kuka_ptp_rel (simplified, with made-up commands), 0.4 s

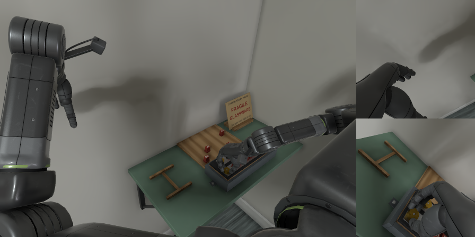R joints 42 52 -74 128 19 -74 69, 369 -154 79, 0 0 -100, 99 14 0, 15, tips 9 32 123, 24 59 125, 7 64 125, -9 41 57, -21 40 52. L joints 75 39 -34 91 51 -104 27, 556 288 413, 0 0 -100, -100 0 0, 96, tips 15 12 123, 21 -106 124, 4 -106 125, -13 -107 122, -28 -104 102. Torso joints 350. Base. Camera 18 349 704, 66 -51 -56, -61 -79 0

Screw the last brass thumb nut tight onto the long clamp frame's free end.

R: PTP_REL {A1 0.24, A2 -1.40, A3 -0.48, A4 0.15, A5 -1.37, A6 -4.21, A7 5.18}
R: GRIP(0.3)
R: SET_thumb({thumb_x 2.9, thumb_y 0.5, thumb_z -0.1})
R: SET_middle({middle_x 0.2, middle_y -1.1, middle_z -0.7})
R: SET_ring({ring_x -0.9, ring_y 0.6, ring_z -0.4})
R: SET_little({little_x -0.4, little_y 1.0, little_z -0.8})
